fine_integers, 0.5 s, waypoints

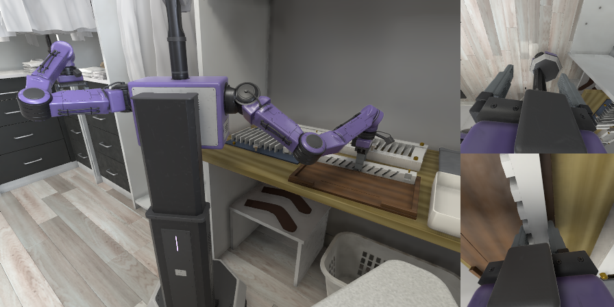R 162 -725 36, 0 0 -100, 89 -47 0, 41. L 147 535 290, 0 0 -100, 77 -64 0, 94. Base. Camera -888 -329 528, 90 14 -40, 15 -99 -2
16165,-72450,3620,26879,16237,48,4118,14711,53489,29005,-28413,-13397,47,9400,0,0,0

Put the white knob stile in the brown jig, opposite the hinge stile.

16181,-72423,3733,26872,16237,33,5618,14729,53563,28964,-28419,-13399,53,9400,-2,0,-3
